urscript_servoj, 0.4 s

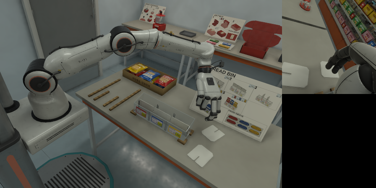R joints 38 60 44 -68 99 71, 559 -559 147, -3 1 -100, -67 -74 1, 90, tips 21 10 176, 34 122 178, 9 122 178, -14 57 94, -30 55 85. Torso joints 544. Base. Camera -212 -675 723, 67 45 -59, 60 -80 7
servoj([0.6586, 1.0535, 0.7759, -1.1904, 1.7319, 1.2430])
rq_move(87)
set_thumb([0.021, 0.010, 0.176])
set_index([0.034, 0.122, 0.178])
set_middle([0.009, 0.122, 0.178])
set_ring([-0.014, 0.057, 0.094])
set_little([-0.030, 0.055, 0.085])
set_torso([0.544])
set_base([0.000, 0.000, 0.0000])

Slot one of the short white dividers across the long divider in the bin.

servoj([0.7191, 1.2105, 0.6261, -1.0713, 1.4141, 1.1053])
set_middle([0.008, 0.122, 0.178])
set_little([-0.030, 0.055, 0.084])
set_base([0.000, 0.000, 0.0001])
